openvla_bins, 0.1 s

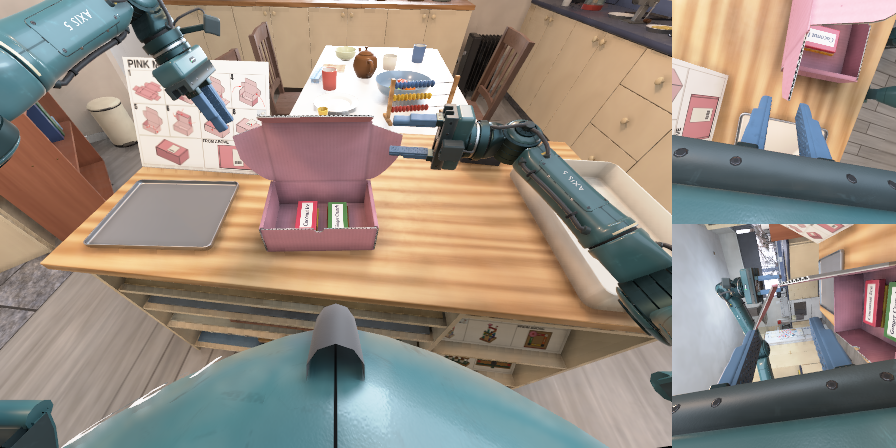R 118 -168 482, -98 -11 15, 6 59 80, 55. L -231 -211 513, 37 63 68, -2 73 -68, 28. Base. Head 0 48. Camera 1274, 0 -67 -74

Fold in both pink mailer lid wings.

132 126 129 147 129 105 118 128 128 128 128 128 128 65 128 128 128 128 128
